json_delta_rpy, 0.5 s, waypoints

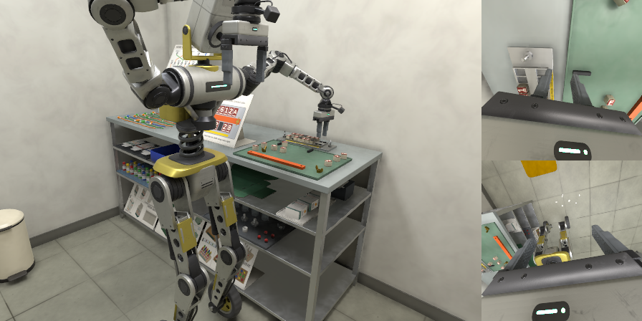R 365 -173 1267, 0 0 -100, 0 -100 0, 110. L 195 658 943, 0 0 -100, -18 -98 0, 37. Base. Camera 839 -754 1326, -60 73 -34, 76 64 2

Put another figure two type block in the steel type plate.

{"right": {"position": {"x": -0.1, "y": 0.1, "z": 0.2}}, "left": {"position": {"x": 113.6, "y": -164.6, "z": -6.2}, "rotation": {"roll": -0.3, "pitch": 0.0, "yaw": -17.1}}, "base": {"forward": -0.1, "left": 0.0, "turn_left": 0.0}}
